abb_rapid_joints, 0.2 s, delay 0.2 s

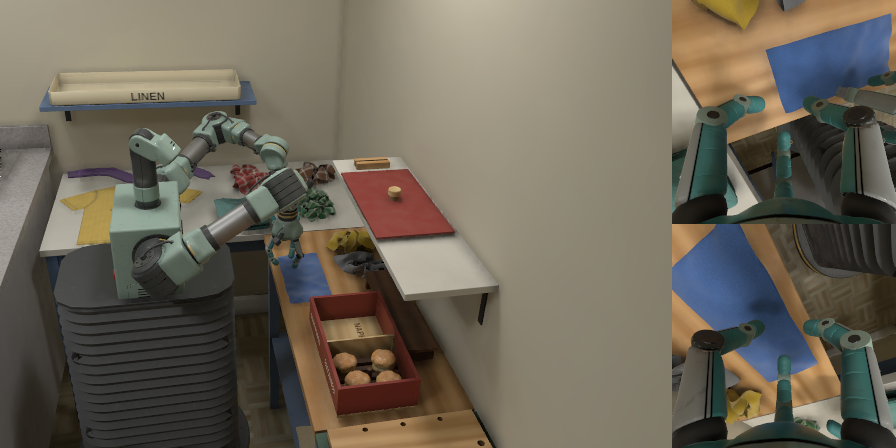R joints 122 -4 -118 97 -77 71 124, 413 80 69, 0 0 -100, -51 86 0, 51, tips 0 -33 146, 29 17 147, -29 17 146. L joints 117 58 -106 121 -101 85 -38, 445 225 118, 17 -25 -95, 23 -93 28, 50, tips 0 33 147, 28 -17 146, -28 -17 146. Torso joints 207. Base. Camera 127 -1621 1156, 22 85 -49, 97 -22 4
T_ROB_R: MoveAbsJ [121.9,-3.8,-118.4,97.3,-77.4,70.7,124.2], vmax, fine, tool0;
T_ROB_R: g_MoveTo 50.9;
T_ROB_R: Set_thumb [0.0,-33.4,146.4];
T_ROB_R: Set_index [29.1,16.8,146.9];
T_ROB_R: Set_middle [-28.8,16.9,146.4];
T_ROB_L: MoveAbsJ [116.9,57.7,-106.1,120.9,-101.2,84.7,-38.4], vmax, fine, tool0;
T_ROB_L: g_MoveTo 50.0;
T_ROB_L: Set_thumb [0.0,33.0,146.6];
T_ROB_L: Set_index [28.3,-16.6,146.3];
T_ROB_L: Set_middle [-28.4,-16.8,146.2];
Set_torso [207.0];
Set_base [0.0,0.0,0.0];

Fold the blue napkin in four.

T_ROB_R: MoveAbsJ [121.4,-3.9,-118.6,97.5,-77.7,70.0,125.2], vmax, fine, tool0;
T_ROB_R: g_MoveTo 55.8;
T_ROB_R: Set_thumb [0.0,-36.4,146.4];
T_ROB_R: Set_index [31.1,17.8,146.9];
T_ROB_R: Set_middle [-30.8,17.9,146.4];
T_ROB_L: g_MoveTo 50.1;
T_ROB_L: Set_thumb [0.0,32.6,146.5];
T_ROB_L: Set_index [29.1,-16.8,146.3];
T_ROB_L: Set_middle [-28.3,-16.8,146.2];
